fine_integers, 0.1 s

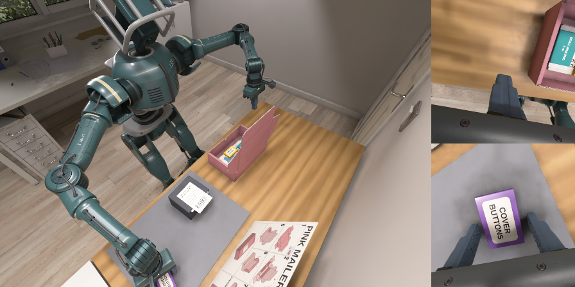R 526 -522 841, 13 -5 -99, -37 -93 0, 68. L 441 260 974, 16 -1 -99, -16 -99 -1, 0. Base. Camera 729 -502 1621, -37 54 -76, 83 56 -1
52622,-52192,84128,30514,-5868,2161,6759,44054,25962,97380,-31193,2493,-2534,0,0,0,0

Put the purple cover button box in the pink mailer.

52623,-52226,84127,30521,-5869,2145,3748,44065,25966,97379,-31194,2494,-2531,41,-11,-16,-1
